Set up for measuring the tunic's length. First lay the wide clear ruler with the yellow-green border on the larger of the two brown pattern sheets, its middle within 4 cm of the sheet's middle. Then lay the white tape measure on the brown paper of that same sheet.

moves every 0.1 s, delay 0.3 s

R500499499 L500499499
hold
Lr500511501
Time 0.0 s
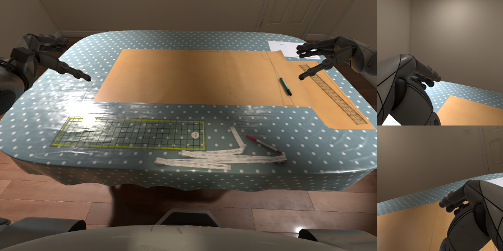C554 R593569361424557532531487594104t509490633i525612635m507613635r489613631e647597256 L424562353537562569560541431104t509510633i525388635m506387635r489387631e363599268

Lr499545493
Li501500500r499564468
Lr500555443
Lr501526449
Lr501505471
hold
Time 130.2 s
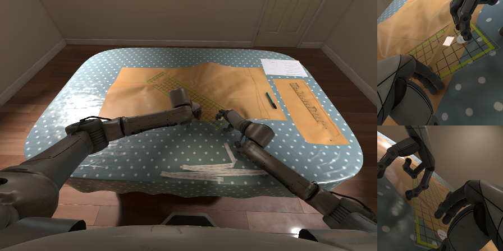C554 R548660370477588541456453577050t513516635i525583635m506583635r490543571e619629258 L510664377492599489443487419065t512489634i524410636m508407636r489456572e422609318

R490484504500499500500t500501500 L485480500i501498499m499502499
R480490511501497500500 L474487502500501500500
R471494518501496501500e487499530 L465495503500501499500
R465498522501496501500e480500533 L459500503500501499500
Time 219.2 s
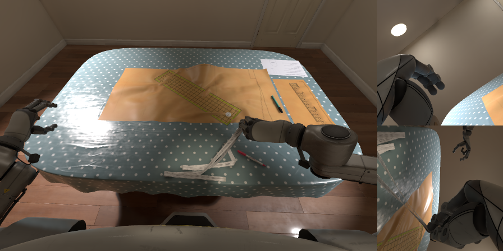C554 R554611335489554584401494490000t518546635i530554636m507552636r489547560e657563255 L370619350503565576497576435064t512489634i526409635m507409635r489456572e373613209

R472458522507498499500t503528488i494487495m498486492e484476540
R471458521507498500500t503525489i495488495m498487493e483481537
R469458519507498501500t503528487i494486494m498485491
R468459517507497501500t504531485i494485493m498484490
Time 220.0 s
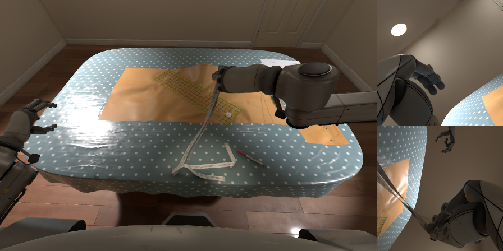C554 R529575355485537592401499484000t518547635i528555636m507553636r489547560e644543290 L370619349503565576497576435064t512489634i526409635m507409635r489456572e373613209

R467459514508496502500t504530486
R467459514507497502500t504530486
R468459514507497502500t503529486i493485493e472482522
R468459514507497502500t503527488i493486494m499485492e472482520
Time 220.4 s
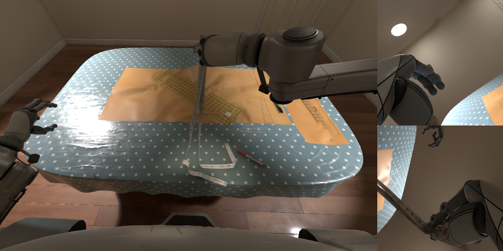C554 R515558362480527594402499480000t518547635i530554636m506553636r489547560e634537302 L370619349503565576497576435064t512489634i526409635m507409635r489456572e373613209

R468459514508497502500t503529486i493484493m499484490e471484519
R468459515508497502500t503529486
R470460516507496502500t503529486
R474463516506497502500t503529486i491485494m499485491
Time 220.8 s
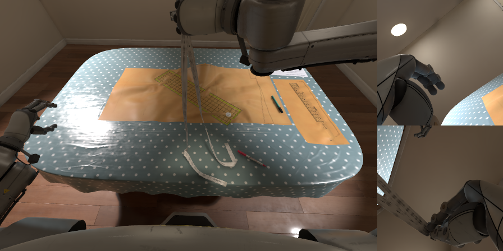C554 R498538370475516595403499475000t518548635i527556636m506553636r489547560e619527314 L370620349503565576497576435064t512489634i526409635m507409635r489456572e374613209

R481465517506498502500t503528487
R487468519505498502500t503528487
R493471522504498501500t503528487i495480492
R498475523503498501500t503528487
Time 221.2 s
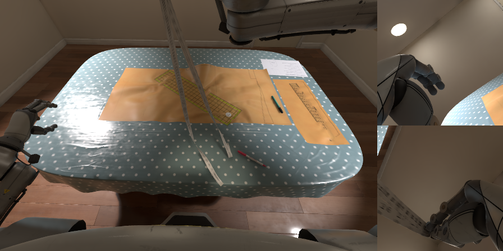C554 R487523376471508595404500471000t518549634i530555636m506553636r489547560e610522318 L370620349503565576497576435064t512489634i526409635m507409635r489456572e374613209

R501476523t503528487
R502477524502499501500t503528486i491486494
R503476524503499501500t502521491i492489496m499487493
R503477524t501513495i494492497m499491495
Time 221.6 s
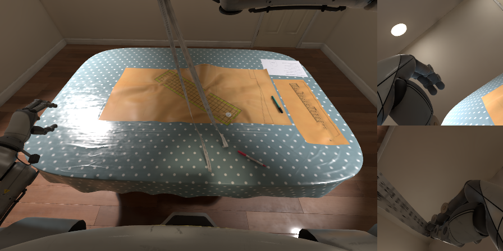C554 R482510387468502595405500468000t518549634i530554636m507554636r489547560e604517320 L370620349503565576497576435064t512489634i526409635m507409635r489456572e374613208

R503478524502499501500t501514494i496490496m500490495
R502479522t501513495i497489496m502497498
R502482518501500501500t502516493i497487495m500495497
R502484514502500501500t501513495i497488496m500496498
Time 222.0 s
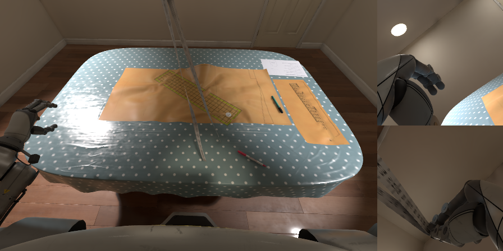C554 R482501397467499594406500467000t518549634i527558637m504547633r489547560e600514321 L370620349503565576497576436064t512489634i526409635m507409635r489456572e374613209

R502489509t501513495i496489496
R502493506t501512496
Rt501513496
Rt501513495
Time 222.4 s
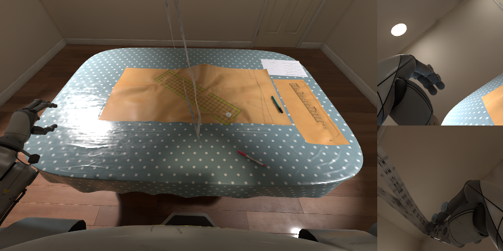C554 R483493406466497594406500466000t518549634i528557637m505549634r489547560e595511322 L370620349503565576497576436064t512489634i526409635m507409635r489456572e374613208

R502498498t501513495
Rt501513495
Rt501513495
Rt501513495
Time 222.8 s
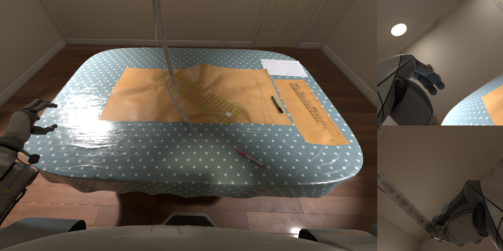C554 R483492408466497594406500466000t518549634i527556636m506549635r489547560e594510322 L370620349503565576497576436064t512489634i526409635m507409635r489456572e374613208

R502499498t501513495
R502498497t501513495
Rt501513495
R502499498t501513495
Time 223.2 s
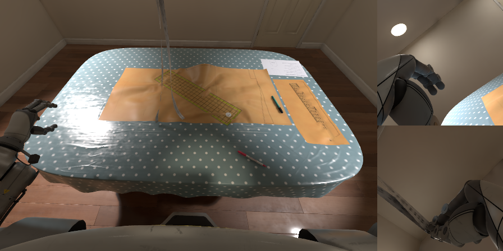C554 R483492408466497594406500466000t518549634i527556636m506549634r489547560e595510322 L370620349503565576497576436064t512489634i526409635m507409635r489456572e374613208

Rt501513495
Rt501513495
Rt501513495
Rt501513495
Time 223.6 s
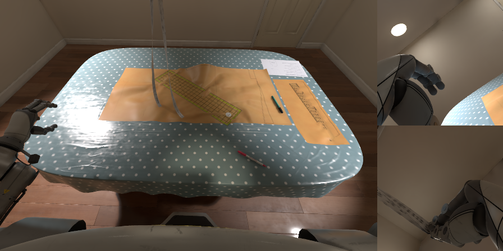C554 R483491407466497594406500466000t518548634i527556636m506549634r489547560e595510322 L370620349503565576497576436064t512489634i526409635m507409635r489456572e374613208

Rt501513495
Rt501513495
Rt501513495
Rt501513495
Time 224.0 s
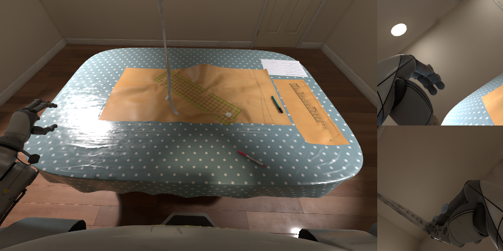C554 R483492407466497594406500466000t518548634i527556636m506549634r489547560e595510322 L370620349503565576497576436064t512489634i526409635m507409635r489456572e374613208

Rt501513495
Rt501513495
Rt501513495
Rt501513495
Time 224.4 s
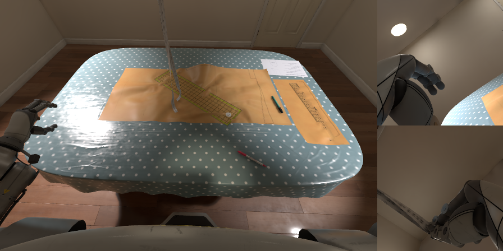C554 R483492407466497594406500466000t518548634i527556636m506549634r489547560e595510322 L370620349503565576497576436064t512489634i526409635m507409635r489456572e374613208

Rt501513495
Rt501513495
Rt501513495
Rt501513495
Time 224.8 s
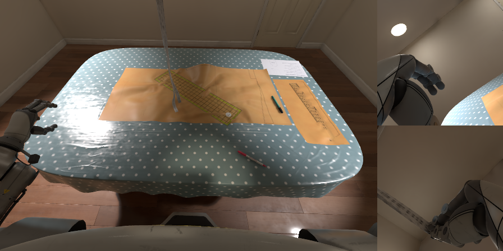C554 R483492407466497594406500466000t518548634i527556636m506549634r489547560e595510322 L370620349503565576497576436064t512489634i526409635m507409635r489456572e374613208

Rt501513495
Rt501513495
Rt501513495
Rt501513495
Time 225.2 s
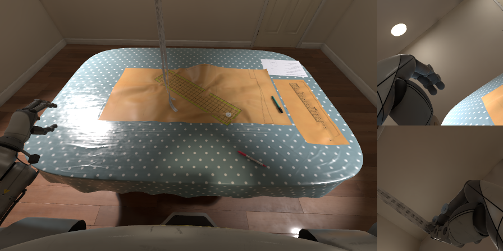C554 R483492407466497594406500466000t518548634i527556636m506549634r489547560e595510322 L370620349503565576497576436064t512489634i526409635m507409635r489456572e374613208

Rt501513495
Rt501513495
Rt501513495
Rt501513495
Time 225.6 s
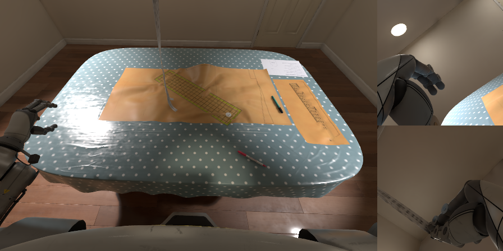C554 R483492407466497594406500466000t518548634i527556636m506549634r489547560e595510322 L370620349503565576497576436064t512489634i526409635m507409635r489456572e374613208

Rt501513495
Rt501513495
Rt501513495
Rt501513495
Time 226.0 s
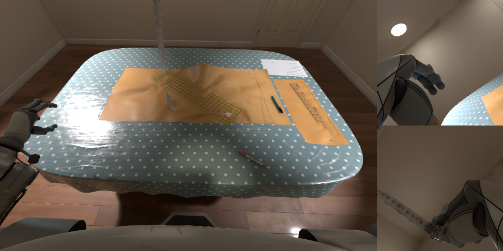C554 R483492407466497594406500466000t518548634i527556636m506549634r489547560e595510322 L370620349503565576497576436064t512489634i526409635m507409635r489456572e374613208

Rt501513495
Rt501513495
Rt501513495
Rt501513495
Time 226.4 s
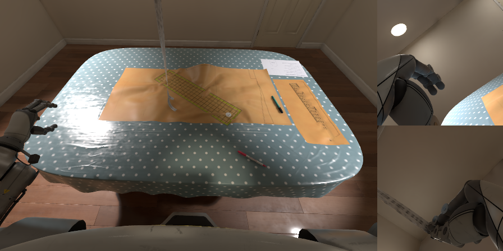C554 R483492407466497594406500466000t518548634i527556636m506549634r489547560e595510322 L370620349503565576497576436064t512489634i526409635m507409635r489456572e374613208

Rt501513495
Rt501513495
Rt501513495
Rt501513495
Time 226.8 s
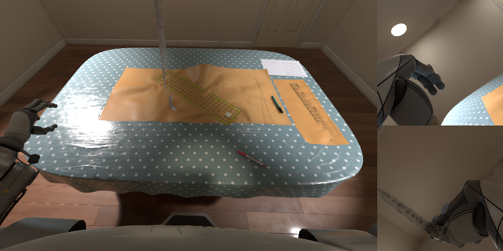C554 R483492407466497594406500466000t518548634i527556636m506549634r489547560e595510322 L370620349503565576497576436064t512489634i526409635m507409635r489456572e374613208

Rt501513495
Rt501513495
Rt501513495
Rt501513495
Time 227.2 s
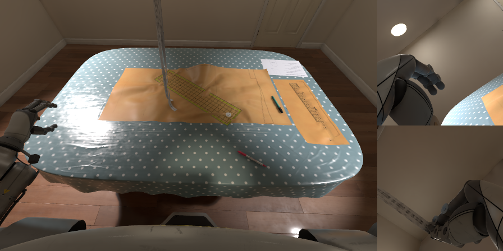C554 R483492407466497594406500466000t518548634i527556636m506549634r489547560e595510322 L370620349503565576497576436064t512489634i526409635m507409635r489456572e374613208

Rt501513495
Rt501513495
R500499498t501513495
R496502498t501513495
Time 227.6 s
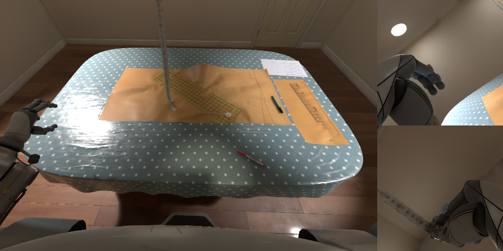C554 R483492407466497594406500466000t518548634i527556636m506549634r489547560e595510322 L370620349503565576497576436064t512489634i526409635m507409635r489456572e374613208

R489506498499499500500t501513495
R480512498498499499500t501513495
R471518497498499499500t501513495
R466524497498499499500t501513495
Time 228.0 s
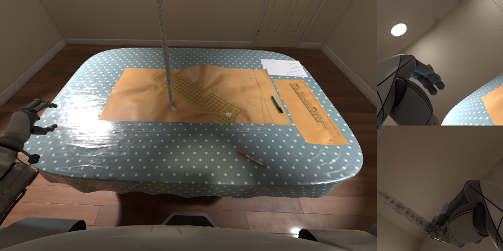C554 R482492407466497594406500466000t518548634i527556636m506549634r489547560e594511322 L370620349503565576497576436064t512489634i526409635m507409635r489456572e374613208

R465530498497498499500t501513495
R467534498497498499500t501513495
R469536499497498499500t501513495
R470538499496498498500t501513495
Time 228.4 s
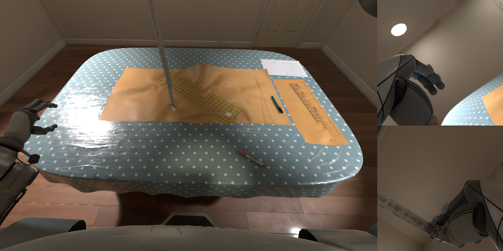C554 R470500407465500594406500465000t518548634i527556636m506549634r489547560e586514326 L370620349503565576497576435064t512489634i526409635m507409635r489456572e374613208

R469539499496498498500t501513495
R470539499496498498500t501513495
R470539499496498498500t501513495
R470539499496498498500t501513495
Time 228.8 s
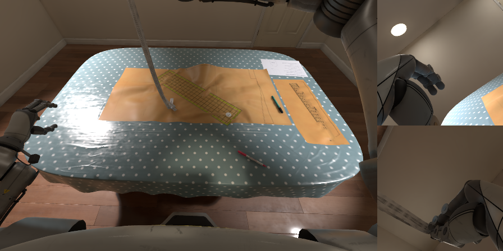C554 R456516407462506592408500462000t518548634i527556636m506549634r489547560e575523331 L371620349503565576497576435064t512489634i526409635m507409635r489456572e374613208

R470539499496498499500t502515494i496490496m500495497
R470538499496498499500t502519493i496489496m500494497
R470538499496498498500t502522491i496487495m500493495
R470539499497498498500t503524489i496486494m499491494
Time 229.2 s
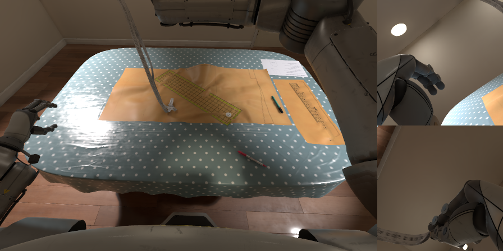C554 R442534408459513590409500459000t518548634i527555636m506549634r489547560e563532334 L371620349503565576497576435064t512489634i526409635m507409635r489456572e374613208

R471539499497498498500t503527487i495484493m499489493
R472538500496498498500t503528486
R477538500496499498500t503528486
R487539499496499498500t503526487i492487494
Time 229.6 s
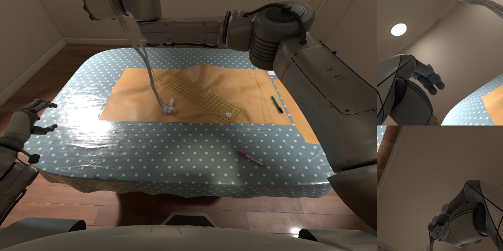C554 R427554408457520588410500456000t518548634i528554635m507549634r489547560e546545334 L371620349503565576497576435064t512489634i526409635m507409635r489456572e374613208

R499538498495500498500t502520490
R514538499494501498500t502519490m500499499
R525537499494502498500t500512495i494487495m500503502
R531538499494502498500t501515493i493485494m500501501
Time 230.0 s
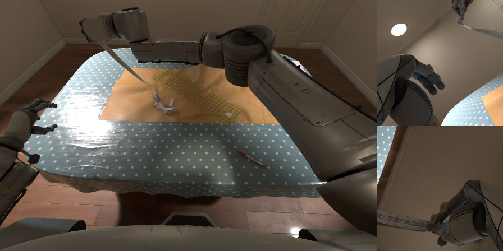C554 R418569409456526586411500454000t520556631i530554636m505540629r489547560e538551333 L371620349503565576497576435064t512489634i526409635m507409635r489456572e374613208

R531538499494502497500t501518491i493483493m500499500
R532538499494502497500t502519490i493481493m500498499
R532538499494502497500t498490503i498496499m501514506r500499502
R533539499494502497500t498489503r501498506
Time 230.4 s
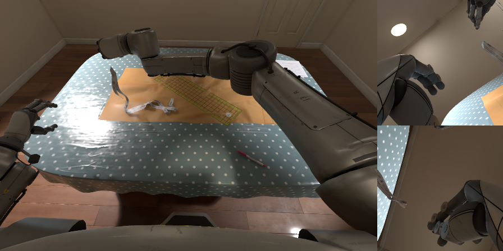C554 R427586409458534584410499456000t520556632i529558637m505541629r489547560e545559334 L371620349503565576497576436064t512489634i526409635m507409635r489456572e374613208

R533539500494502497500i495499499r501497507
R533538500494502498500t499493501i498498499r500498507
R533538500494502498500r500499505
R532538498494502497500t499494501
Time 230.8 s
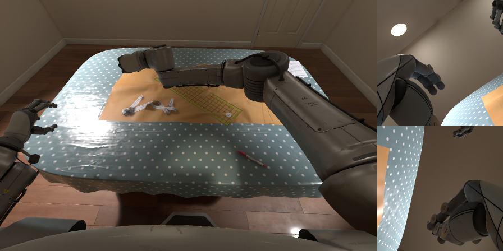C554 R440603409463543582409499459000t519553633i528557637m506548633r489545562e555565334 L371620349503565576497576436064t512489634i526409635m507409635r489456572e374613208

R532538499494502497500t499496500i499497499m500504501r500500501
R532538500494502497500m500503501r500501498
R533539500494502497500r500500497
R532538500494502497500r500500497
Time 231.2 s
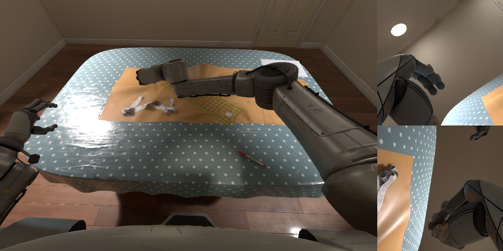C554 R454621409467551579408499462000t519551632i528558636m506550633r489543570e564572333 L371620349503565576497576436064t512489634i526409635m507409635r489456572e374613208

R532538500494502497500r500500498
R530536499494502498500r500501498
R527535499495502498500i499498500
R521532499496502498500
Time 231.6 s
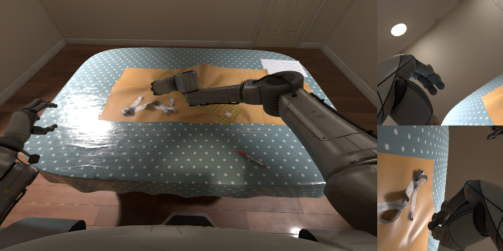C554 R468638409471559575406499465000t519551631i528557636m506549632r489544567e571578332 L371620349503565576497576436064t512489634i526409635m507409635r489456572e374613208

R515528499497501499500t499496501m500504503
R508522499t499496500
R503517499
R501510499i500499500m500504502
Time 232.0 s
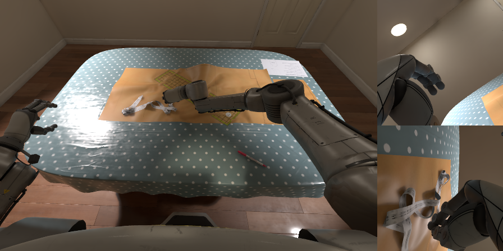C554 R480656409475566571405499468000t519550631i528558637m506549632r489545566e573585329 L370620349503565576497576436064t512489634i526409635m507409635r489456572e374613208

R501505499t499497501i501503501m500505502
Rt498489503i502508502m500513503r500499502
Rt496476503i500520501m501526503r500499504
R501499498t495471502i500524500m501527502r500499505
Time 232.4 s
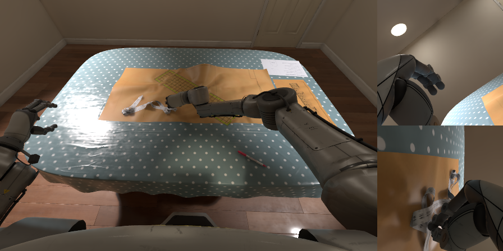C554 R481662409475567570405499467000t518548631i528557637m506550633r489545566e571589327 L370620349503565576497576435064t512489634i526409635m507409635r489456572e374613208

Rm501521499r500500504
R501499499i498512499
Ri498504498m500504499r500500501
Rt500499500
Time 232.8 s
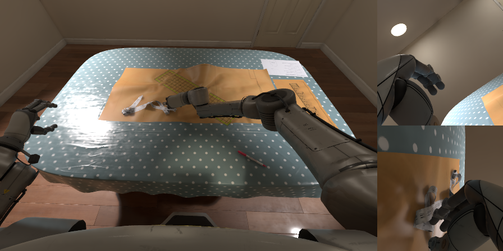C554 R481663409475567570405499468028t515528634i528573638m506573636r489544569e571589327 L371620349503565576497576436064t512489634i526409635m507409635r489456572e374613208

Ri499499499
Rt500501500
hold
hold
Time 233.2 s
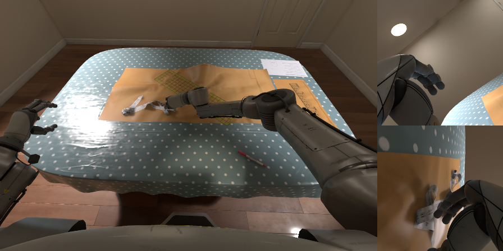C554 R481663409475567570405499468050t513517634i526584636m507583635r489544571e571589327 L370620349503565576497576436064t512489634i526409635m507409635r489456572e374613208

R501494499
R501488499
R501480498
R503474496
R508471491
R515472484500500500500
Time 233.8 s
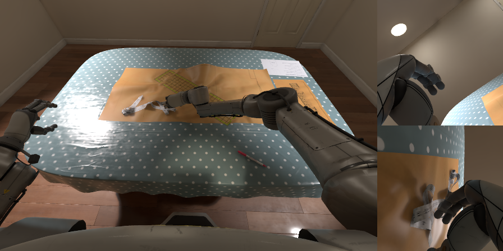C554 R481661409475567570405499468049t513518634i526583636m507583635r489544571e572587328 L371620349503565576497576436064t512489634i526409635m507409635r489456572e374613208

R524474475
R530476468501500500500
R534479464501500501500
R534479464501500501500
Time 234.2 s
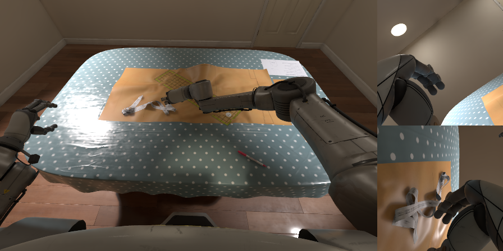C554 R484650405476567571405500468049t513518634i526583636m507583635r489543571e582579329 L371620349503565576497576436064t512489634i526409635m507409635r489456572e374613208

R534480464501499501500
R534479464501499501500
R535480463501500501500
R535479463
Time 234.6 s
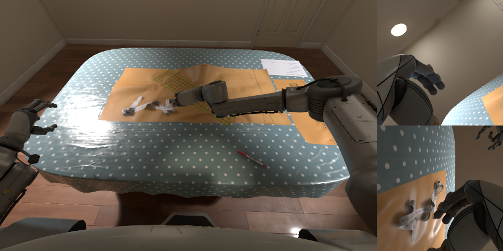C554 R499639389476565572405500468049t513518634i526583636m507583635r489543571e608574321 L370620349503564576497576436064t512489634i526409635m507409635r489456572e374613208

R535479463501500500500
R534480464501499500500
R533481465501499501500
R530482468501500501500
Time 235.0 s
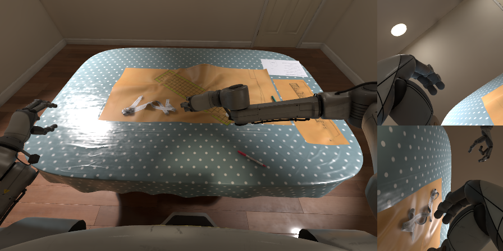C554 R513630374475563573405500468049t513518634i526583636m507583635r489543571e626568310 L370620349503564576497576436064t512489634i526409635m507409635r489456572e373613209

R523486476
R515492484
R507497493
R502499498
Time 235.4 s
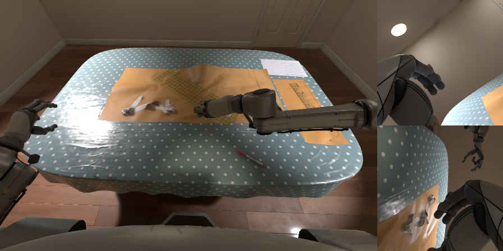C554 R526621360475562575405500468049t513518634i526583636m507583635r489543571e638563298 L370620349503564576497576436064t512489634i526409635m507409635r489456572e373613209

hold
hold
R508499497 L506499502500500502500t500498500i500502500m500502500
R516499495501502500500 L513501507498501505500t500496500r500500499
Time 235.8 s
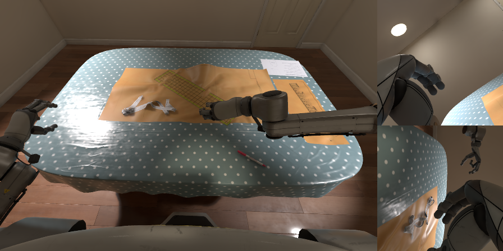C554 R528620357475562574405499468049t513518634i526583636m507583635r489543571e640562296 L370620349503565576497576435064t512489634i526409635m507409635r489456572e373613209

R527498494501504500500 L524502515496503509500t501488499i499506500m500505499r500500497
R537498492500505500500 L534504521495504512500t500498500i500501500m500501500r500500499
R546497490501506500500 L542505527494504515500t500502500i500501500r500500501
R551497489501507500500 L546506529492504517500
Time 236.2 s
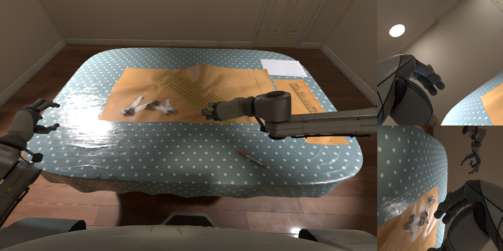C554 R533620356476561575405500470049t513518634i526583636m507583635r489543571e644561290 L374621352501566575493575434060t512487634i526410635m507411635r489456571e372613213

R553498489501507500500 L547506530492505518500r500500501
R553498489501507500500 L547506530492506518500e482483557
R553497489501507500500 L547507530492505517500e485482563
R553497489501507500500 L546507530491505517500e492484566
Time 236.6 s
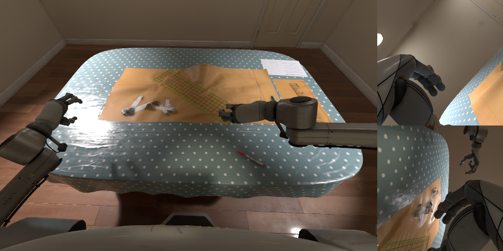C554 R550619353482561577403500478049t513518634i526583636m507583635r489543571e651558276 L389623362491571569476566429058t513486634i526412635m507412635r489456571e368612225

R553498489501508500500 L545507529491505517500e501488566
R553498489501508500500 L542509529492506517500e508491564
R553497489501507500500 L534514527492505516500e513495556
R553497489501507500500 L525519524493505515500e515497547
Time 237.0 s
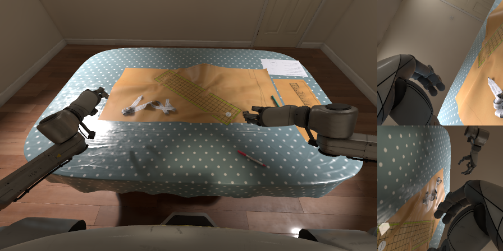C554 R573618348490560579401500487049t513518634i526583636m507583635r489543571e658555254 L408627375476575562455548425059t512487634i526412635m507412635r489456572e363607250

R553497489502508500500 L514523520494504513500
R553497489502509500500 L506524516494504511500
R553497489501509500500 L502518511496503508500
R553497489501508499500 L501511507498502505500
